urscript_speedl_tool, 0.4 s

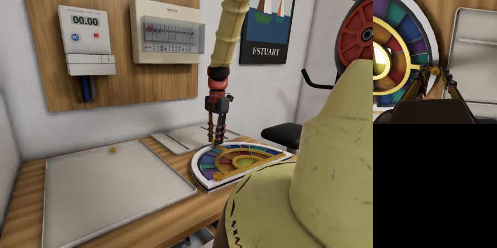R 123 305 775, 0 100 0, -66 0 75, 32. Base. Camera 361, 0 30 96, 100 0 0

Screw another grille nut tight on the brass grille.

speedl(in_tool([0.002, 0.001, 0.001, 0.00, -0.01, -1.58]), a=5)
rq_move(224)
set_base([0.000, 0.000, 0.000])
